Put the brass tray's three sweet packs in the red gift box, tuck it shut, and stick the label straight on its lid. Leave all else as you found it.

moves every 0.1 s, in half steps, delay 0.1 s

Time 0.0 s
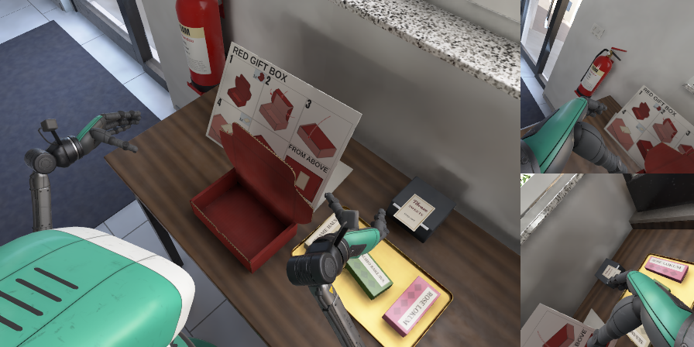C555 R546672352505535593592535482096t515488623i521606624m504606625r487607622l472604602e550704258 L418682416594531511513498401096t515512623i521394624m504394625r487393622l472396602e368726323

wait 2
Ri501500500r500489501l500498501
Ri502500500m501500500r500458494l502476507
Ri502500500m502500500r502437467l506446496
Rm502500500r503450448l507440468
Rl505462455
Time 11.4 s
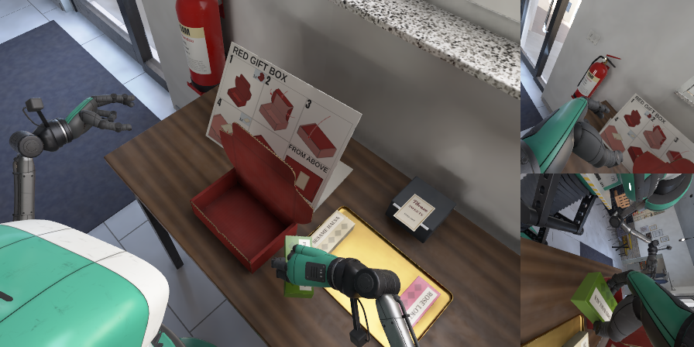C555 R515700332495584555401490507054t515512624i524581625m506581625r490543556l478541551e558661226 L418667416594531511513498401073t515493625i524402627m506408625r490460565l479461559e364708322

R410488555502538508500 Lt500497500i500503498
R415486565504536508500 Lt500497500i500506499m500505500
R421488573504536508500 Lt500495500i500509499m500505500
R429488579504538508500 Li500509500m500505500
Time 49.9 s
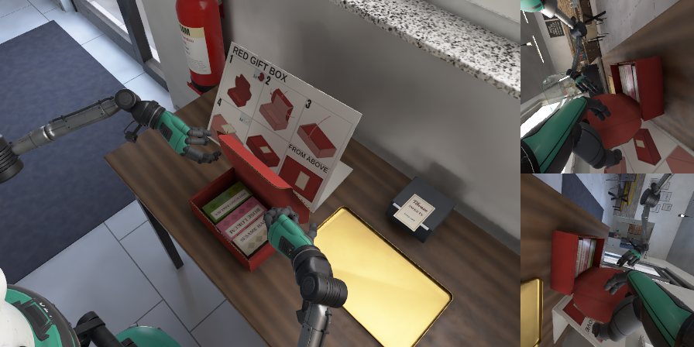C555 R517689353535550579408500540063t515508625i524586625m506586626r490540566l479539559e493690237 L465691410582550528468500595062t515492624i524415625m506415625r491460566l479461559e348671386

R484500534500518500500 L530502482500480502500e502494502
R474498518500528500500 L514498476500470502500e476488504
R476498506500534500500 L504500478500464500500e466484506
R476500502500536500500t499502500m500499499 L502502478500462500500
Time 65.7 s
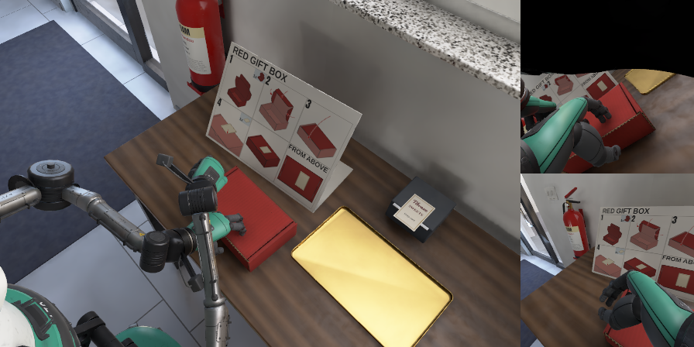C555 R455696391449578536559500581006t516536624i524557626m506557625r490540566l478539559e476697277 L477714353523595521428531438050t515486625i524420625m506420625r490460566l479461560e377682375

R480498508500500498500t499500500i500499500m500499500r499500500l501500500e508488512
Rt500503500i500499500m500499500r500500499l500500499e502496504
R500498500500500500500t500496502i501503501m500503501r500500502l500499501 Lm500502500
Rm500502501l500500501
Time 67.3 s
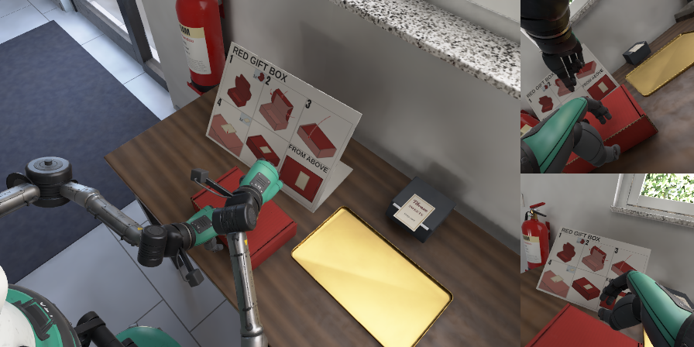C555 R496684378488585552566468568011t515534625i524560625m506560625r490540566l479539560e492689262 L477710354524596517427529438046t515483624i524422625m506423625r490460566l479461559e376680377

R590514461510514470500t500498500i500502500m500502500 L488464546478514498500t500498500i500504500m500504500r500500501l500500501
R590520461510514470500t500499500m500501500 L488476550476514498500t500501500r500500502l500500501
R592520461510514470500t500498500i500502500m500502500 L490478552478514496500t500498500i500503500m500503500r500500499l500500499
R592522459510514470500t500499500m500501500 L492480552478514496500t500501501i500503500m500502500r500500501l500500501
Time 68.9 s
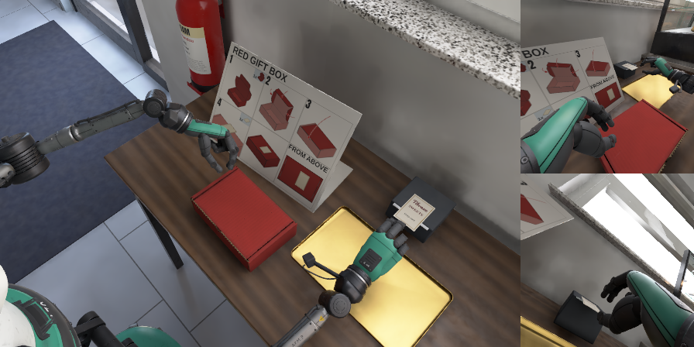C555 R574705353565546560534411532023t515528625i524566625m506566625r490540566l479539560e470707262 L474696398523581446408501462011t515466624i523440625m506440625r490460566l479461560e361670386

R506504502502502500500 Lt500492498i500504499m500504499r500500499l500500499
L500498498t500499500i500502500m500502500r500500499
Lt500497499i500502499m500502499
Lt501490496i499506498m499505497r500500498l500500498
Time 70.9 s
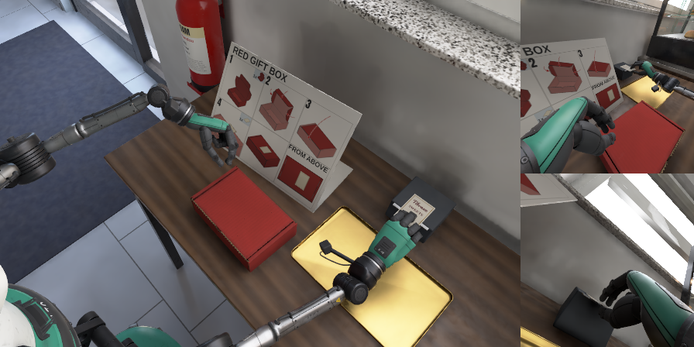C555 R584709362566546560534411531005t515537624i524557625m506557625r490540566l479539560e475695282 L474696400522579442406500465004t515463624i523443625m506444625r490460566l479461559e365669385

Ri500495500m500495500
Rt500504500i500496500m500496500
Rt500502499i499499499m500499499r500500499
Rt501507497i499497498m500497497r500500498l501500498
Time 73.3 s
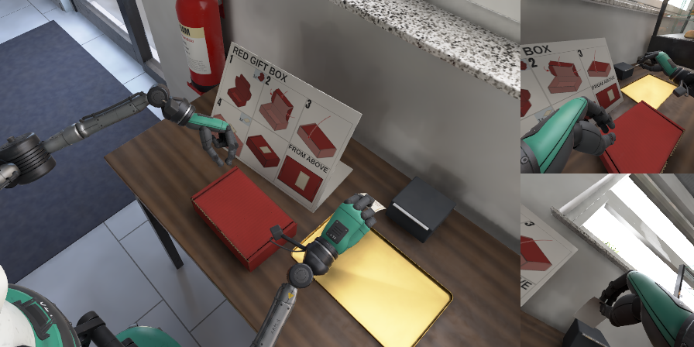C555 R553688363568542560531409528000t515542623i524553625m506553625r490543556l478541551e473707254 L474696400521579442406500465004t515463624i523443625m506444625r490460566l479461559e365670385

R394490513504500496500
R394490513504500494500e448522494
R394492515504502494500e466514488
R394496515504502494500e482506484
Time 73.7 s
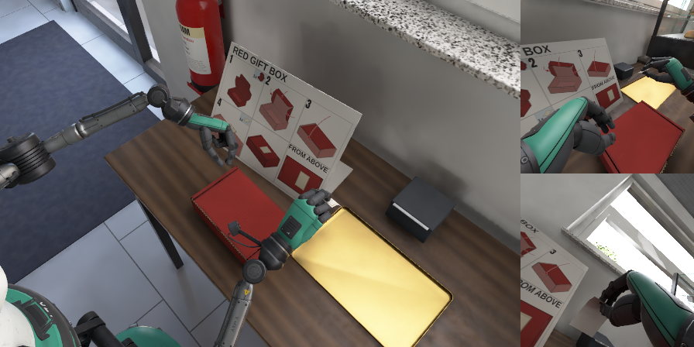C555 R530686366569538562528408526000t515542623i524553625m506553625r490543556l478541551e461712253 L474696400521579442406500465004t515463624i523443625m506444625r490460566l479461559e365669385

R394500513504500496500e480506488
R396504513e486504492
R398510515502500498500e484506500
R404514517e492502504
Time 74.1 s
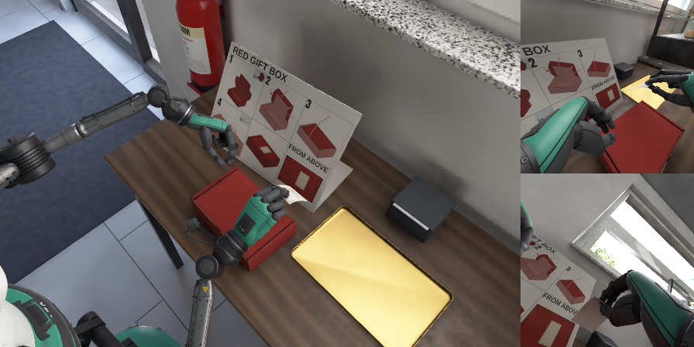C555 R506686368570535563526406523000t515542623i524553625m506553625r490543556l478541551e457714250 L474695400521579442406500465004t515463624i523443625m506444625r490460566l479461559e365669385

R414516517500500498500e492502508
R430514515e500498510
R442514510e504498510
R454512508
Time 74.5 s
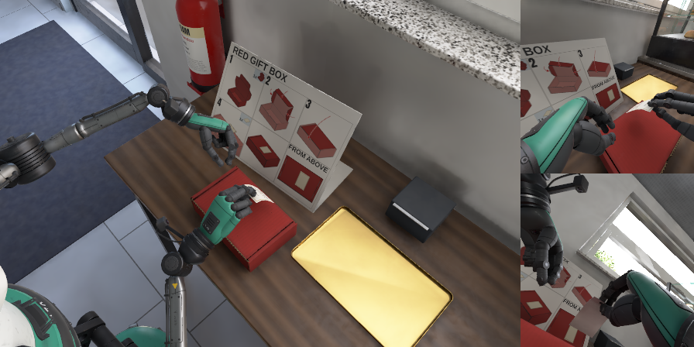C555 R489690371570534563525406522000t515542623i524553625m506553625r490543556l478541551e455714252 L474695400522579442406500465004t515463624i523443625m506444625r490460566l479461559e365669385

R468508506
hold
R498500500
hold
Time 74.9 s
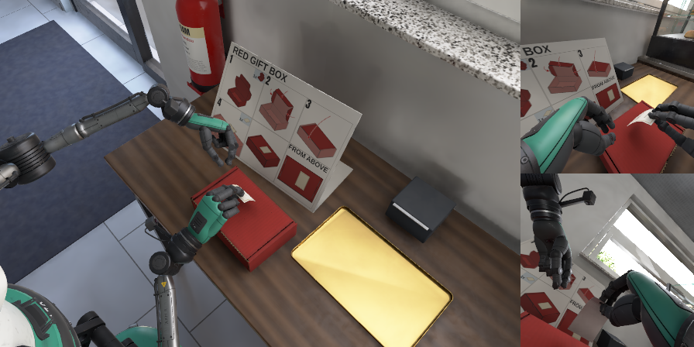C555 R483691372570534562525406523000t515542623i524553625m506553625r490543556l478541551e454714253 L474695400522579442406500465004t515463624i523443625m506444625r490460566l479461559e365669385

hold
hold
R512510514500502500500e518494514 L508506486
R520520524500504500500e530490526 L518514474
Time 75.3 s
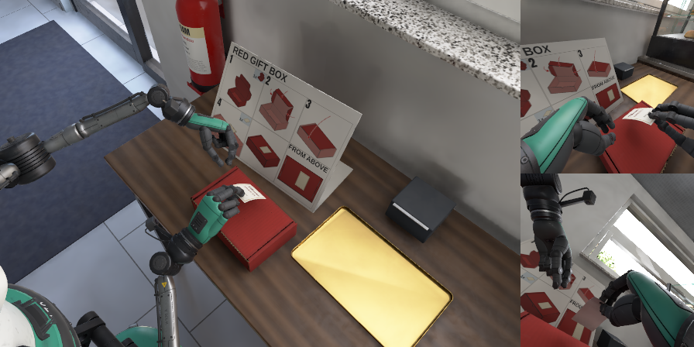C555 R484692373570534562525406523000t515542623i524553625m506553625r490543556l478541551e454714253 L474696400522579443407500465004t515463624i523443625m506444625r490460566l479461559e365669385

R512524514500504500500e520494516 L524518468
R494524496 L524516468
R482522486 L520514466e506504496
R478522482 L520514466e506502496
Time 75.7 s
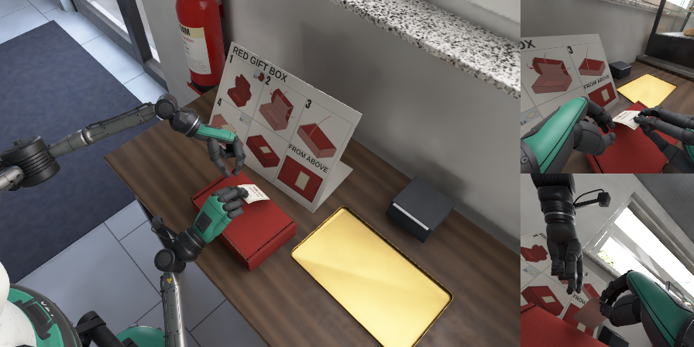C555 R485697374572534561526406522000t515542623i524553625m506553625r490543556l478541551e458713256 L479699393521579442406500465004t515463624i523443625m506444625r490460566l479461559e367671384

R478522480 L518514470
R482524482e482506482 L518516472
R484524486t500508498e480506486 L516518474
R486524490 L514516476
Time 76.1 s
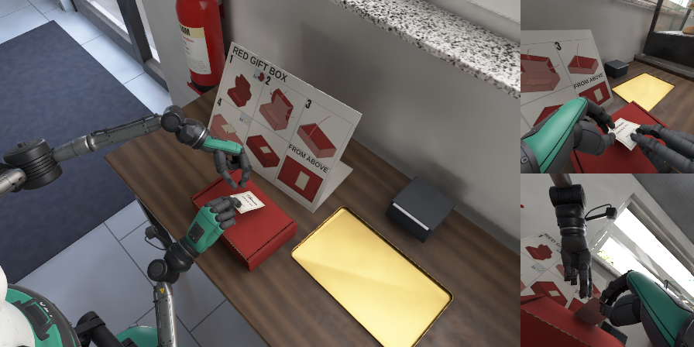C555 R481702371572534561526406522000t515542623i524553625m506553625r490543556l478541551e455714252 L483703386521579442406500465004t515463624i523443625m506444625r490460566l479461559e369672383

R486522490 L512514478
R490520490 L510516480
R494514494 L506518488
L502520496
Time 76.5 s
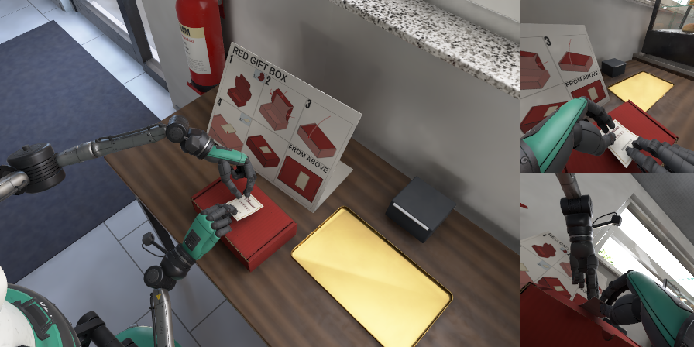C555 R478707369572534561526406522000t515542624i524553625m506553625r490543556l478541551e453715250 L485706382522579442406500465004t515463624i523443625m506444625r490460566l479461559e370674382

L500518500
L500514500
L500512500
L500512500
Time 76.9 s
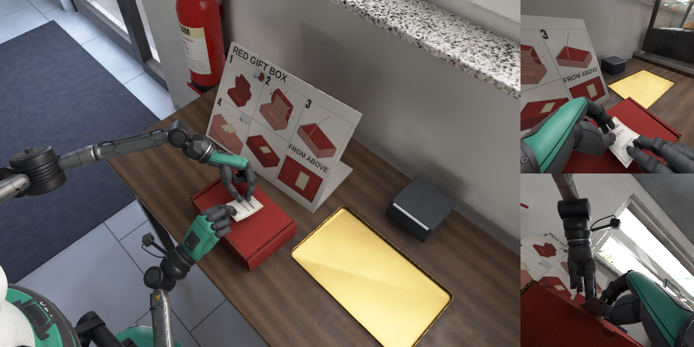C555 R478707369572534561526406522000t515542624i524553625m506553625r490543556l478541551e453715249 L485710382522579442406500465004t515463624i523443625m506444625r490460566l479461559e370676381

L500508500
hold
hold
L500494500m500499501
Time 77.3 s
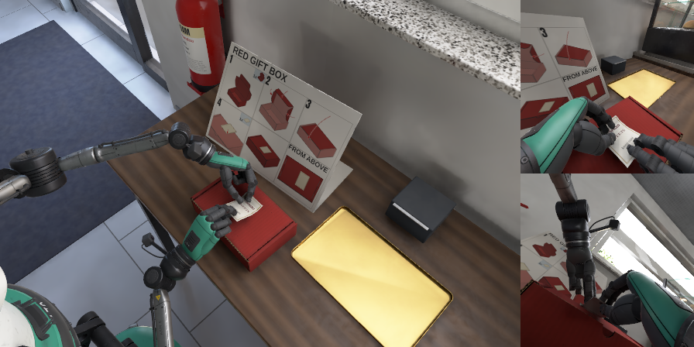C555 R478707369572534561526406522000t515542624i524553625m506553625r490543556l478541551e453715249 L485711382522579442406500465004t515463624i523443625m506444624r490460566l479461559e370676381

L502486498
L512484488
L522490476
R500500498 L524498472
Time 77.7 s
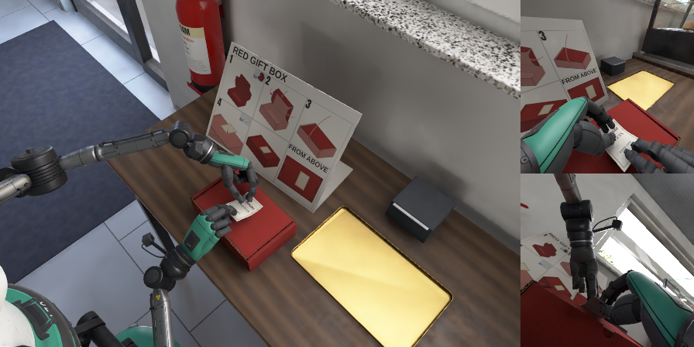C555 R478707369572534561526406522000t515542624i524553625m506553625r490543556l478541551e453715249 L487709380522579442406500465005t515463624i523443625m506443625r490460566l479461559e371676381

L518504480
L510508490
L502510496
L500512500
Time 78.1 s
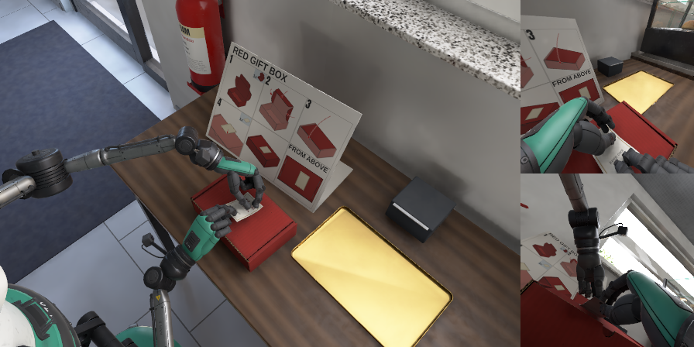C555 R478707369572534561526406522000t515542624i524553625m506553625r490543556l478541551e453715249 L490710376522579442406500465005t515463624i523443625m506443625r490460566l479461559e374676380

L500512500
L500498500
L496488500
L486486508t500496499i500503499m500502499r500500499l500500499
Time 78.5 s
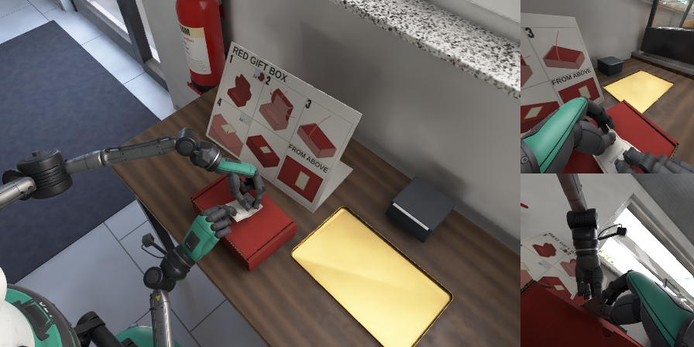C555 R478707368572534561526406522000t515542624i524553625m506553625r490543556l478541551e453715249 L490710376522579442406500465004t515463624i523443625m506443625r490460566l479461559e375677379

L478492514t500500501i501500500m500501500r500500501l500500501
L482502510r500500501
L492512504m500499501
L500518502m500499500
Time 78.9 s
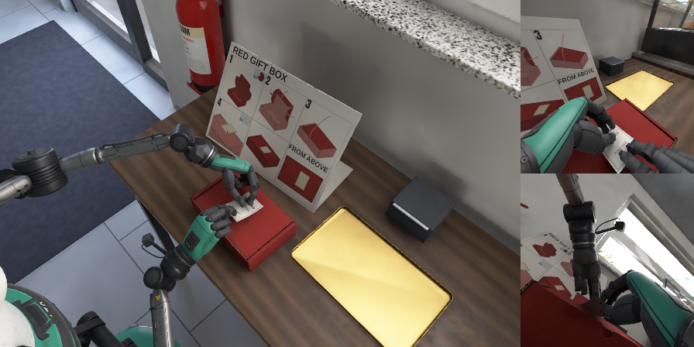C555 R478707369572534561526406522000t515542624i524553625m506553625r490543556l478541551e453715249 L487709378522579443406500465003t515462625i524444625m506444625r490460566l479461560e371676381

L502520500i499500500
L500516500
Rt500509497i499495499m499494498 Lm500497502
Lm500496503
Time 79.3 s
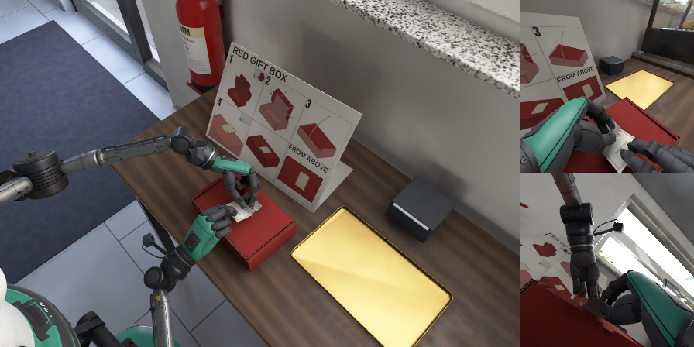C555 R478707368572534561526406522000t515541624i524553625m506553625r490543556l478541551e453715249 L487711378522579442406501465003t515463625i523444625m506447623r490460566l478461560e372677380

Lm500495503
Rt501508498i499497499m500496498 Lm500495504
Rt500503499i500499499m500499499 Lm500494504
Rt500499500i500501500m500501500 Lm500493504
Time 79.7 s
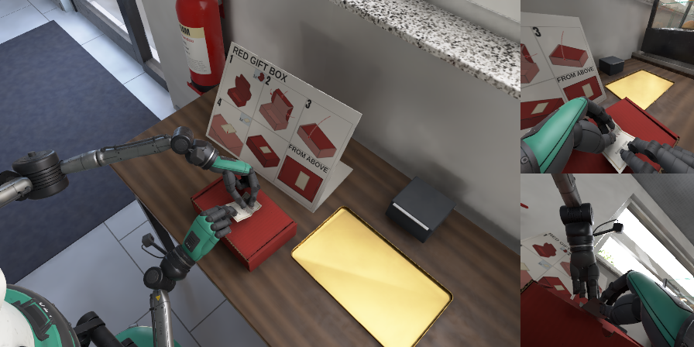C555 R478707368572534561526406522000t515541624i524552625m506553626r490543556l478541551e453715249 L487711378522579442406501465003t515463625i523444625m506447623r490460566l478461560e372677380

Ri500502500m500502500 Lm500493504
Rt500498500i500502500m500502500 Lm500492504
Rt500498500i500502500m500502500 Lm500491505
hold
